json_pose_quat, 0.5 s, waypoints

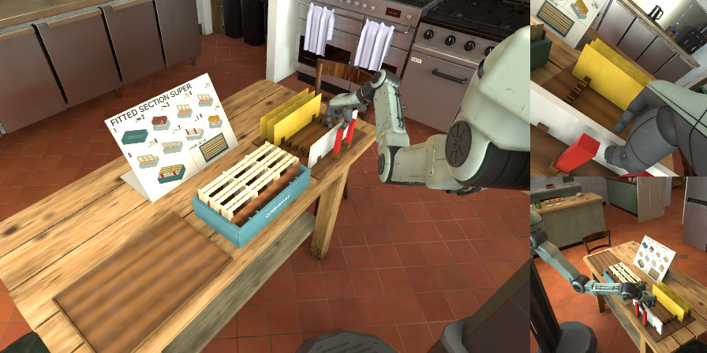R 754 -173 113, 3 1 -100, 87 49 3, 12, tips 20 35 149, 21 78 150, 8 53 90, -13 48 79. Base. Camera -170 447 871, 68 -25 -69, -32 -95 2
{"arm": {"position": [0.754, -0.173, 0.113], "rotation": [0.008, 0.506, 0.862, 0.013], "gripper": 0.012, "thumb": [0.020, 0.035, 0.149], "index": [0.021, 0.078, 0.150], "middle": [0.008, 0.053, 0.090], "ring": [-0.013, 0.048, 0.079]}, "base": [0.000, 0.000, 0.000]}

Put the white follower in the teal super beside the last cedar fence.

{"arm": {"position": [0.755, -0.173, 0.114], "gripper": 0.004, "thumb": [0.020, 0.040, 0.149], "index": [0.021, 0.074, 0.150], "middle": [0.007, 0.053, 0.089], "ring": [-0.013, 0.048, 0.080]}}
